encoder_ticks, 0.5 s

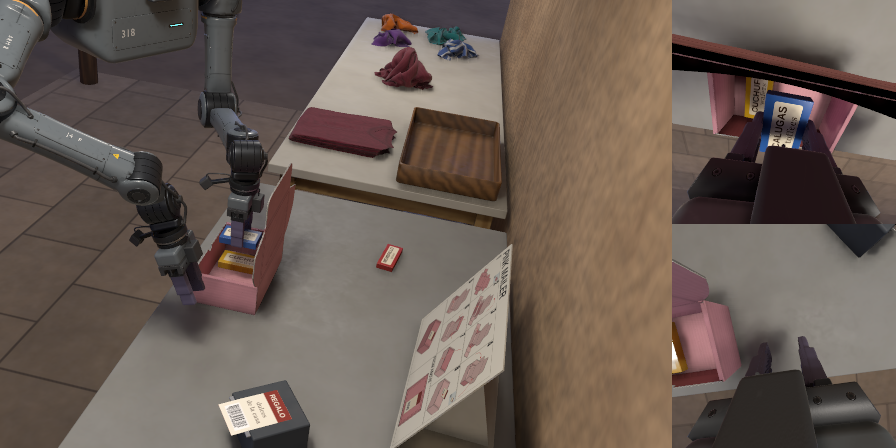R joints 64 51 -99 101 -42 -26 100, 478 -224 136, 30 16 -94, 46 -89 0, 40. L joints 3 -4 -32 97 -7 -101 67, 384 10 133, 0 0 -100, 47 -88 0, 55. Torso joints 576. Base. Camera 1333 -995 1013, -48 71 -51, 78 62 12
2774,2628,921,3195,1571,1752,3184,40,2081,2007,1687,3148,1963,896,2815,55,576,0,0,2048

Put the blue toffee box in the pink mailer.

2774,2628,921,3195,1571,1753,3183,40,2125,1987,1660,3057,1970,941,2828,46,576,0,0,2048
